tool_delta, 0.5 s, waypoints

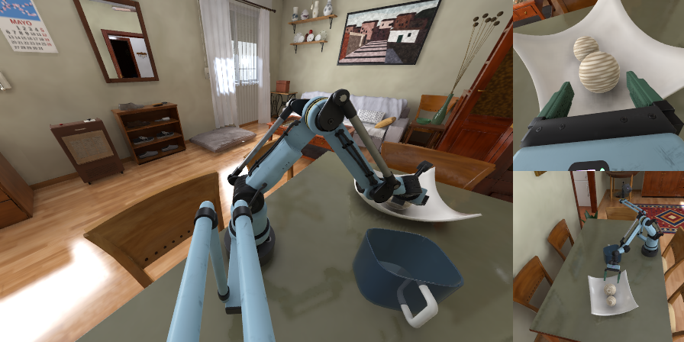R 524 395 490, 57 60 57, 71 1 -71, 94. Camera 1235, 0 52 86, 100 0 0

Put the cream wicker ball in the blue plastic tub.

R495501568500499499500
